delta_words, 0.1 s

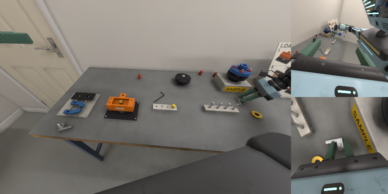R 571 419 383, -45 88 15, 30 0 95, 25. L -269 71 187, 99 7 13, 13 1 -99, 110. Base. Head -14 47. Camera 445, 0 73 68, 100 0 0

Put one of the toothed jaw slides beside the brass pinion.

R left 1 up 2 tipaway 0 L right 0 E500500
